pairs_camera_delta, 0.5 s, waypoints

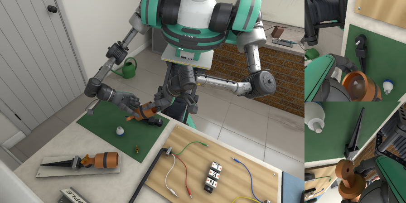R -52 53 679, 84 49 -25, 29 -1 96, 44, tips 21 18 124, 24 75 125, 7 77 125, -10 43 56, -22 42 51. L -9 31 662, -86 42 30, -37 -11 -92, 72, tips 15 -3 125, 24 -91 126, 6 -90 125, -10 -41 59, -22 -40 53. Base. Camera 1481, 3 -69 -72

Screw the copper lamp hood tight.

R: position x=-1 y=-1 z=+0 rotation rx=-19.3 ry=+9.5 rz=+7.0 grip=-15 thumb thumb_x=+1 thumb_y=+42 thumb_z=-16 index index_x=-2 index_y=-22 index_z=-6 middle middle_x=-1 middle_y=-22 middle_z=-7 ring ring_x=+0 ring_y=-1 ring_z=+0 little little_x=+1 little_y=+0 little_z=+0 | L: position x=+0 y=-1 z=+2 rotation rx=+51.7 ry=-25.1 rz=-17.8 grip=+4 thumb thumb_x=+0 thumb_y=+3 thumb_z=+0 index index_x=+0 index_y=-2 index_z=+0 middle middle_x=+0 middle_y=-3 middle_z=+0 ring ring_x=+0 ring_y=+1 ring_z=+6 little little_x=+1 little_y=+1 little_z=+6 | base forward=+0 left=+0 turn_left=+0.0
